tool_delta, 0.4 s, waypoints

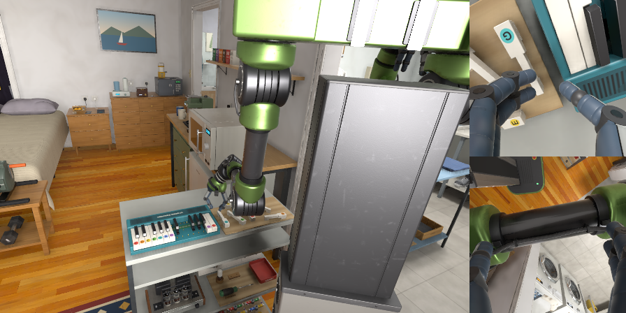R 521 30 825, 0 100 0, 15 0 99, 126, tips 0 -75 146, 12 74 147, -12 74 147. L -45 713 1084, -1 100 -2, -100 -1 6, 26, tips 0 22 145, 12 -22 147, -12 -21 147. Base. Camera 1641, 2 38 92, 100 -6 0

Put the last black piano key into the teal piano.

R500500500500500500500 L414415498500499559501t500500501i500500500m500500500 B500500500
